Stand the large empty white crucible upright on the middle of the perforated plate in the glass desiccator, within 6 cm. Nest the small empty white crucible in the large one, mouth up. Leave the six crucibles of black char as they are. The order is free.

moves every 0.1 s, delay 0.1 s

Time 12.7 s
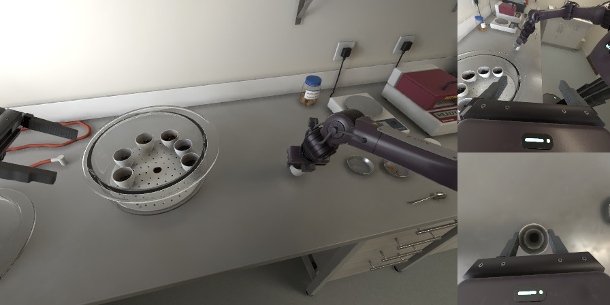C546 R558651382502589545600500496058e606574295 L429577323586550511520487403110e369552237

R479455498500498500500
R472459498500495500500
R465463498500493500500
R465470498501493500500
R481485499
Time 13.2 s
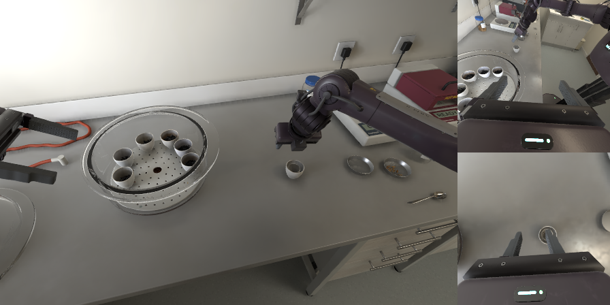C546 R541628382498589546600500505049e600568303 L429577323586550511520487403110e370552237

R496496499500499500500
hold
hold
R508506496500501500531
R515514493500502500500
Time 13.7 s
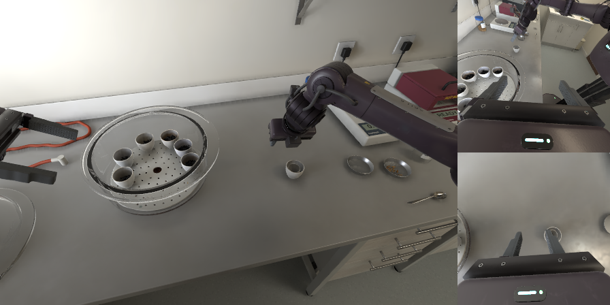C546 R541628382498589546600500506049e600568302 L429577323586550511520487403110e370552237

R523523490500503500500
R528529489500504500500
R528533491499504500500
R522533495499503501500
R513526500500502501500
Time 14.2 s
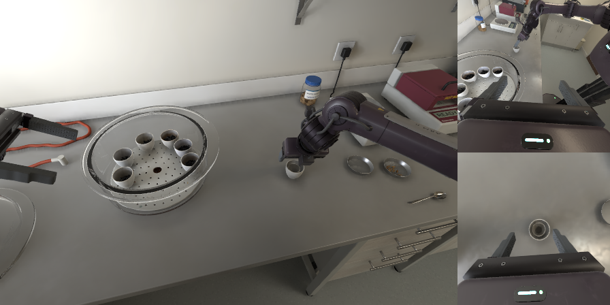C546 R554644378500589545600500499080e607572295 L429577323586550511520487403110e369552237

R506516502
R501507501
hold
R500499499
hold
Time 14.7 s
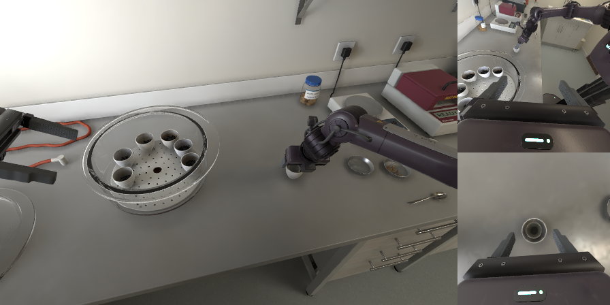C546 R556649378500589545600500498080e608573294 L429577323586550511520487403110e370552237

hold
hold
R500505502
R500511505
R501516506
R502516507
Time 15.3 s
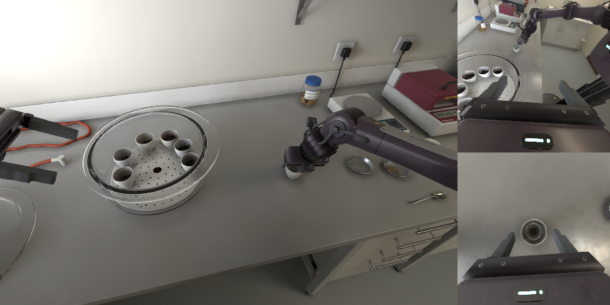C546 R555651380500589545600500498080e607574295 L429577323586550511520487403110e369552237

R501513505
R500509503
hold
hold
R501499499500500500469
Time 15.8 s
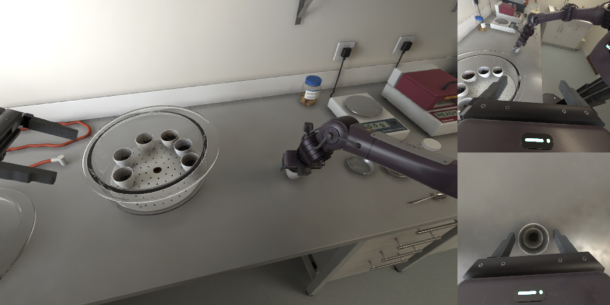C546 R556658383500589545600500498080e604576296 L429577323586550511520487403110e369552237

hold
hold
hold
hold
hold
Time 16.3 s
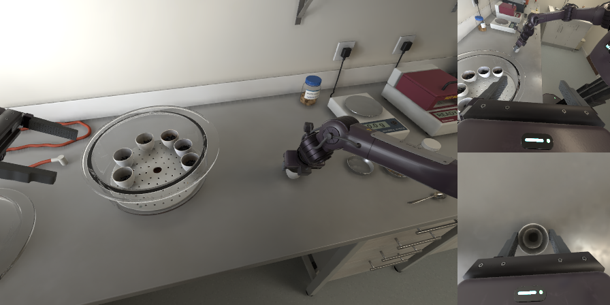C546 R556658383500589545600500498057e604576296 L429577323586550511520487403110e369552237

hold
hold
R498488499501500500490
R496475499
R492462499
R486454498
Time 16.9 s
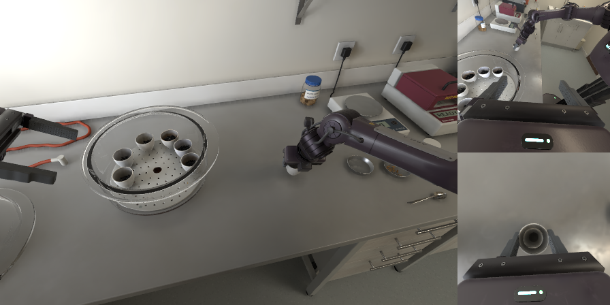C546 R554648383500589546600501498056e605574296 L429577323586550511520487403110e369552237

R477452498500497500500
R469456498500494500500
R461461498500492500500
R457466498500491500500e475490522
R454470498501491500500e475482522
